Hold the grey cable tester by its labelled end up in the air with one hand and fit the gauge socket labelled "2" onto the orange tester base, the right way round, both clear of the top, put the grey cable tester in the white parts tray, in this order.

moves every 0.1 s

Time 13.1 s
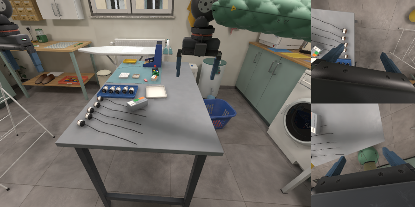C534 R535552370500600500598500479110e647516314 L370551386500600500402500521110e313527277

R501499499 L501498498
R497501501501501500500 L502500499500501501500
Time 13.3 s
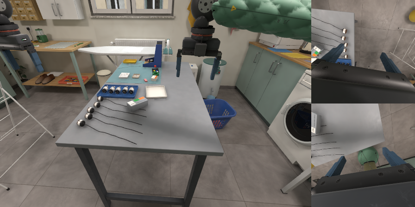C534 R535552370500600500598500479110e647516314 L370551387500600500402500522110e314527277

R490505505502503499500 L503502501499502502500
R482510511503505498500 L505504504498504503500
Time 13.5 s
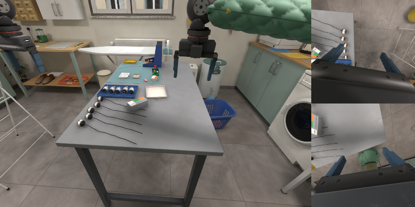C534 R532554372501600502597499476110e645516316 L370552387498600499403498524110e314524278

R475514516505506497470 L508506507497506504460
R470518519506508496500 L510508508496508504460
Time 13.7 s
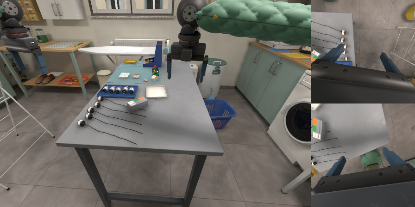C534 R526557376504600505596498471110e640515320 L372555389495600496404496529110e316518279

R466521522507509496500e460497527 L512509509496509505460
R464521523507510496500e457497527 L512510510496509506460
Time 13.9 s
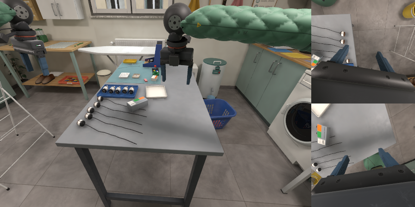C535 R518562381508599509593496464080e632514325 L375557392490599493407493536072e320511282

R463521523507510496500e454499527 L513510510497509506460
R463521523508510496500 L512510510496509505473
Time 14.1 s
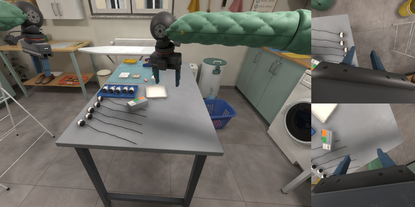C535 R510567387512598513590495456080e623513330 L377560394485598491410490542041e324504286

R463521523508510496500 L512509510496510505500
R464520523507509496500 L512509510496509505500
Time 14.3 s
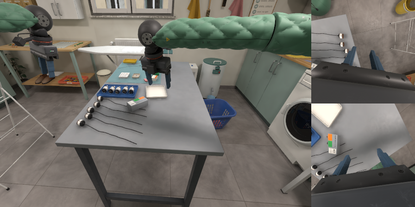C535 R501572392517597517586494449080e613513335 L380562397480597489414488549041e328500291

R463521523508509495500 L513509511496509506500
R463521523508510495500 L512510511496509506500
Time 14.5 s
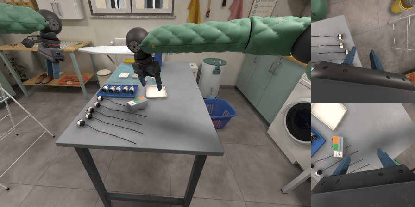C535 R493577397522595521582494443080e602513340 L383565400475596487418486555041e333495296

R464521522507510496500 L512510510497509505500
R464521522507509496500 L512509510497509505500
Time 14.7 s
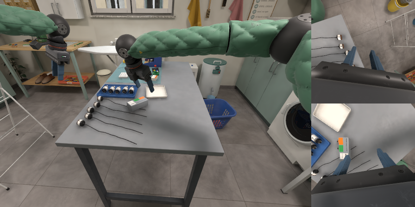C535 R485582402527593524577494436080e591515343 L385568402470594486423485561041e337492301

R464521522508509496500 L512508511496509506500
R465522521508509496500 L512509511496509506500
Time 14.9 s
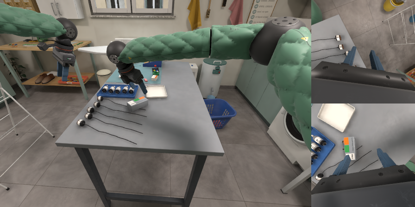C535 R477587407532591526572495431080e580517346 L388570405465592485428483567041e342489306

R466526521507509496500 L512509511496510506500
R471528518506508497500 L511508511496509505500
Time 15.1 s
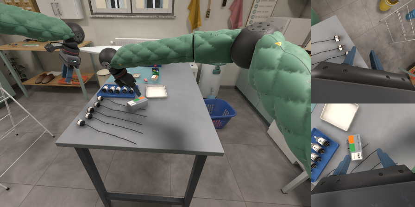C535 R470594412537589528567496426080e568520348 L390572408460590485434483573041e347487310

R478531513505506498500 L511507510497508505500
R486528509504504499500 L510506507498507504500
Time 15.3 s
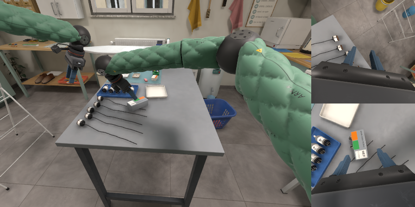C535 R465601415539587529564497423080e560524349 L392574410456588485439482577041e352485315

R492521505502502499500 L507504504498505503500
R496512501 L504501502
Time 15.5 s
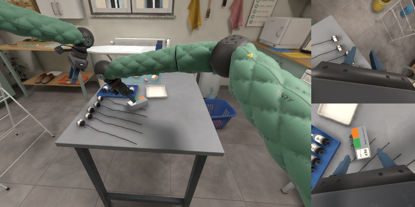C535 R464606416540587529563497422080e556527350 L393576411453587485442482579041e354484317

R499503499501500500500
R500499499 L501498498500500500500
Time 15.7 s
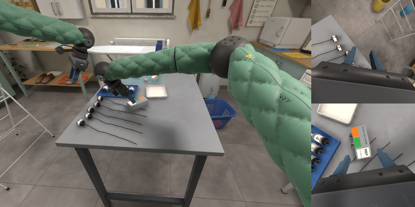C535 R463606416540586530563498422080e555528350 L394576411454587485442482579041e355484318

hold
hold
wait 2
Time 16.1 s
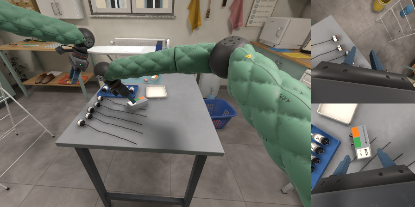C535 R463606416540586530563498422080e555528350 L394576411453587485442483579041e355484318

R502497498 L501496498
hold
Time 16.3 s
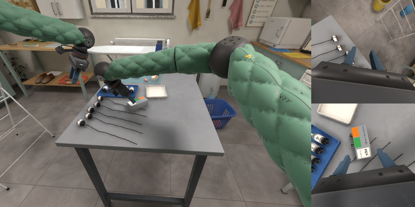C535 R464606416540586530563498422080e555528350 L394575411453587485442483579041e355484318

hold
hold
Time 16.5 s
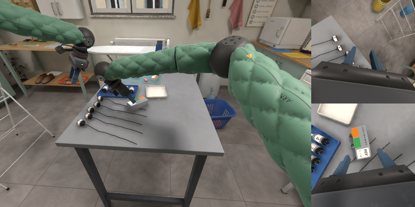C535 R464606416540586530563498422080e555528350 L394575411453587485442483579041e355484318

hold
R503507500
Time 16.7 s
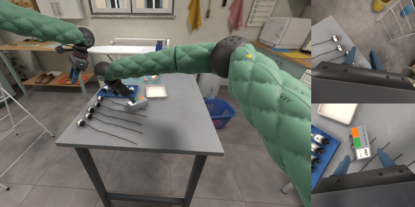C535 R464606416540586530563498422080e555528350 L394575411453587485442483579041e355484318

R504516501
R505521502
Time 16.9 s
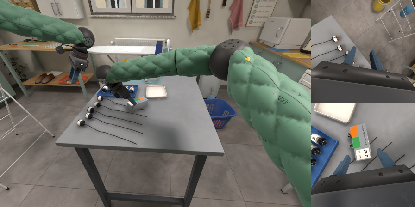C535 R465611416540587530563498422080e555530350 L394575411453587485442483579041e355484318

R506521503
R505517502
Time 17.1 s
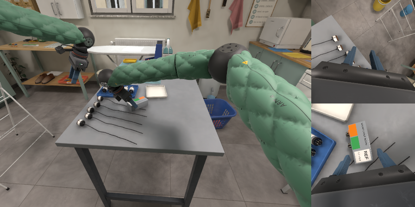C535 R466616417540586530563498422080e556533351 L394575411453587485442483579041e355484318

R504513501
R503509500
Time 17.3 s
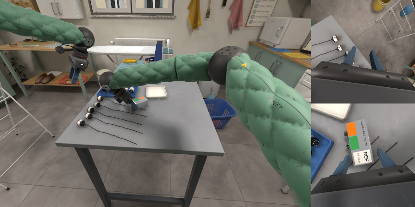C535 R466619418540587530563498422080e556534351 L394575411453587485442483579041e355484318

R502506500501500501500
hold
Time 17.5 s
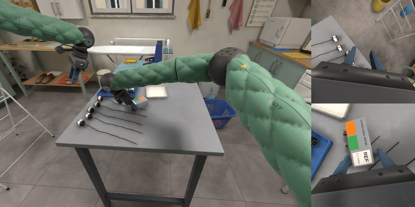C535 R467620418540587530563499422080e556535351 L394575411453587485442483579041e355484318

hold
R501498499
R501499499500500500460
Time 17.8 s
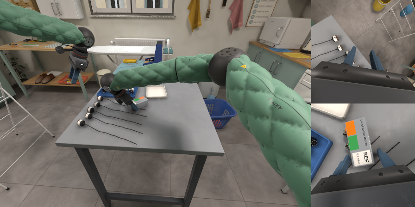C535 R467620418540587531563499422080e556536351 L394575411453587485442483579041e355484318

R501499499500500500460
R501498499500500500460
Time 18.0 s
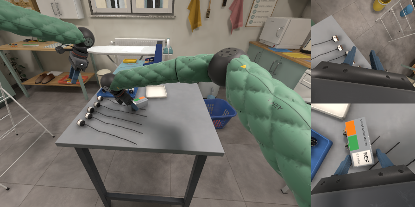C535 R467620418540587530563499422063e556536351 L394575411453587485442483579041e355484318

R501498499500500500460
R501498499500500500490
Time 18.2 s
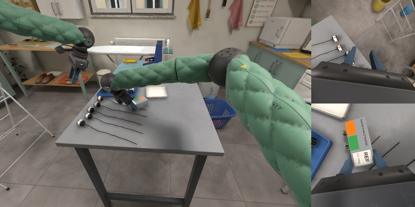C535 R467620418540587530563498422055e556536351 L394575411453587485442483579041e355484318

R501498499500500500490
R501498499500500500490
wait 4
R500489498 L501498498
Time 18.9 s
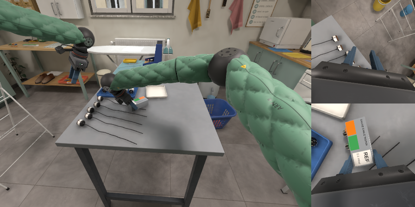C535 R467620418540587530563498422055e556536351 L394575411453587485442483579041e355484318

R500478498500501500500 L502498499500501501500
R501467495501502501500 L505502503499504502500
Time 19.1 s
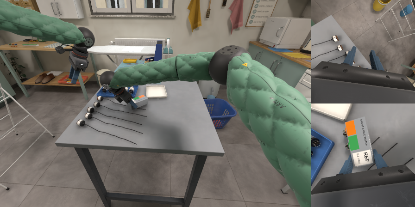C535 R467616418540587530562498422055e557533351 L394575411453587485442482580041e355484318

R501460489502503502500 L510506508497507504500
R501460478503506506500 L515511514495510507500
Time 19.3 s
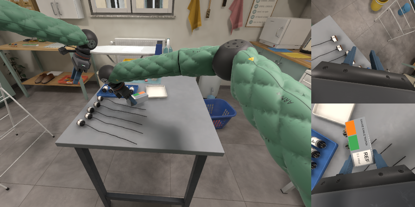C535 R467608416539587530561500420055e559529350 L396577413450585486447483583041e359483321

R500465468504510509500 L518514519494513509500
R500474462504512511500 L519515520493514509500e535510540
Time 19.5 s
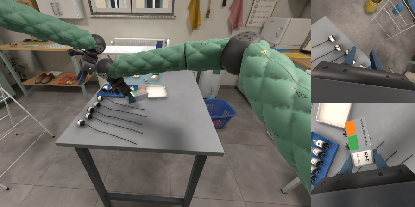C535 R467600409535589530554507416055e564524349 L400581418443581487456484589041e367482328

R498481458504512512500 L518515520494514509500e526521538
R498484457504513512500 L517517520494515509500e528522537
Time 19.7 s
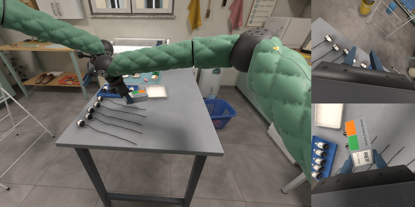C535 R466597401529591530545515412055e569522348 L403584422436576489467486593041e371486335

R498484457504513512500 L518517521493515509500e534518536
R499484459504513511500 L520515521494514509500e530523534
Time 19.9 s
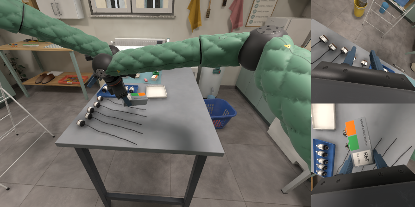C535 R466593391524592530535521409055e574521347 L407589427430571492479490597041e378488341

R500485460504513511500 L520519521494515509500e529527534
R499488467504510509500 L518526520494514509500e533526533
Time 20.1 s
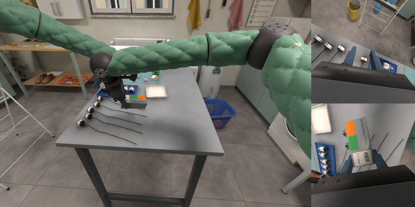C535 R465591385520593531526525407055e578520347 L410592431426567496487492599041e383493348

R499490476503507506500 L518531519494513508500e530531532
R500494484501504504500 L512531513496509505500e515537526
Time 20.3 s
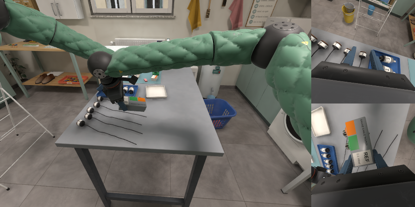C535 R465588378516593533517530406055e580519346 L415600437421561501500498600041e389498354

R500495490501503503500 L505527506498505503500e509531519
R499496493 L501514501
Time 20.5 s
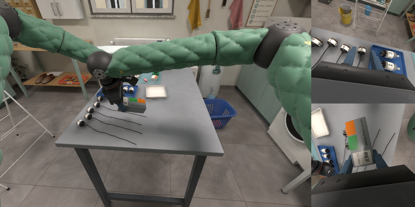C535 R465588375514593533514531406055e581519346 L416607438419559503504500600041e390504357

R500497496
L502497498
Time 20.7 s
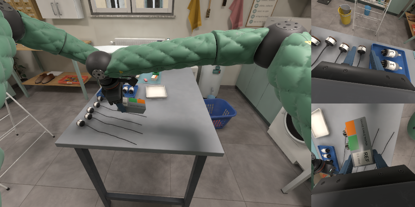C535 R465588375514593533514531406055e581519346 L416608438419559504505500600041e390504357

hold
L500500499
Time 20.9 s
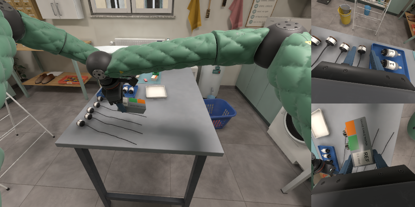C535 R465588375514593533514531406055e581519346 L417608439419559504505500600041e390504357

L496507500500501500500
L492515500
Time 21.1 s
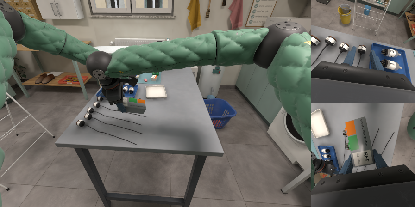C535 R465588375514593533514531406055e581519346 L416610439419559504505500600041e390505358

L490518499
L490518499
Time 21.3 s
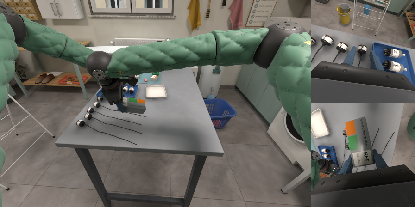C535 R465588375514593533514531406055e581519346 L413614439419559505506500600041e389507358

L491516499
L494512499
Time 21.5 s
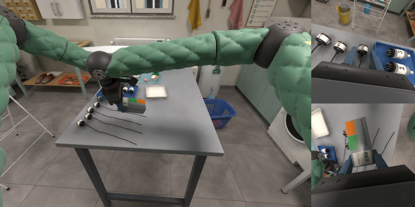C535 R465588375514593533514531406055e581519346 L411619439419559504506500600041e389509359

L496508499500501500500
L497505499
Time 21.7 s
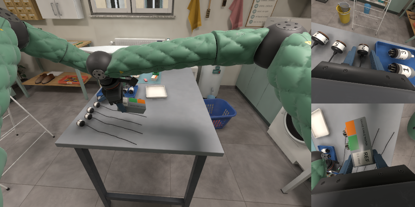C535 R465588375514593533514531406055e581519346 L410621439419559505506500600041e389511359

hold
hold
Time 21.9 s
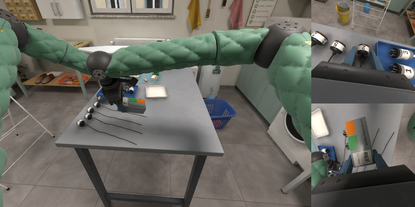C535 R465588375514593533514531406055e581519346 L410622439419559505506500600041e388511359

L501498498501500500460
hold
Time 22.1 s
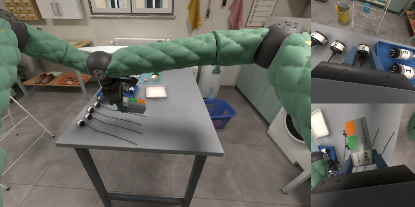C535 R465588375514593533514531406055e581519346 L410622439419559505506500600041e388511359

L501498499500500500500
hold
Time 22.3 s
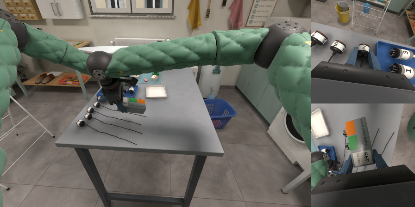C535 R465588375514593533514531406055e581519346 L410622439419559505506500600031e388511359

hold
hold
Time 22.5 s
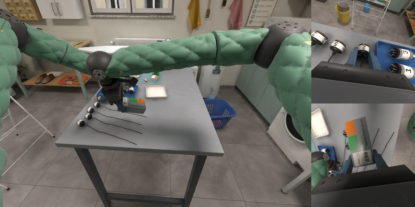C535 R465588375514593533514531406055e581519346 L410622439419559505506500600031e388511359

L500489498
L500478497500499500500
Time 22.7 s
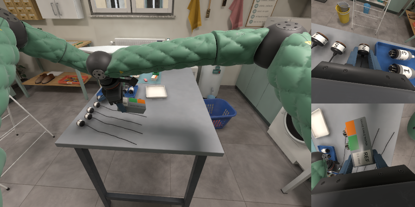C535 R465588375514593533514531406055e581519346 L410619439419559505506500600031e388510358

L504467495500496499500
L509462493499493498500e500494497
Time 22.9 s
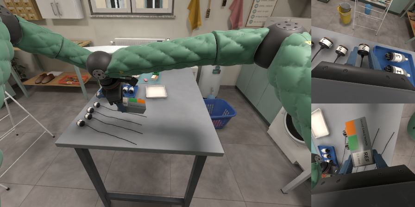C535 R465588375514593533514531406055e581519346 L411612438420560502503500600032e387507357

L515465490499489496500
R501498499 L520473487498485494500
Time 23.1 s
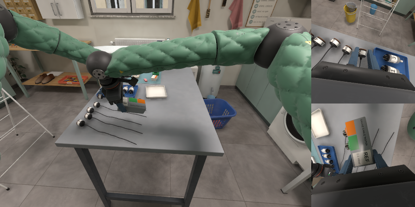C535 R465588375514593533514531406055e581519346 L414605436422563494493501600015e386504356

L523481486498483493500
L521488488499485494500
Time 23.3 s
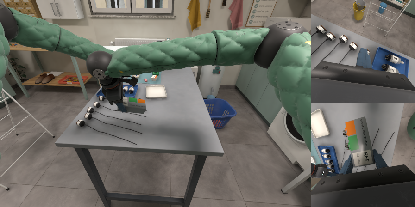C535 R465588375514593533514531406055e581519346 L419602433427567484481503598000e387504355

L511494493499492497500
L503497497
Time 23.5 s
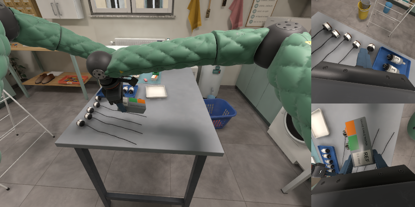C535 R465588375514593533514531406055e581519346 L421601432429568480477504597000e387504356

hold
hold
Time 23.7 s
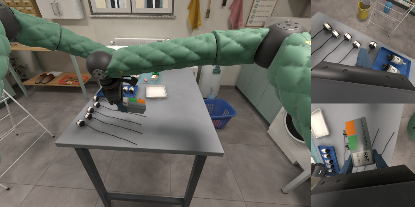C535 R465588375514593533514531406055e581519346 L421601432429568480477504597000e387504356

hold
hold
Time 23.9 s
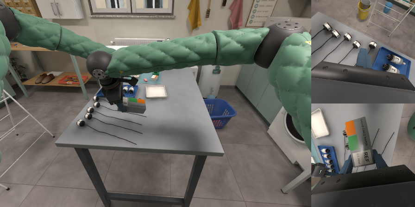C535 R465588375514593533514531406055e581519346 L421601432429568480477504597000e387504356

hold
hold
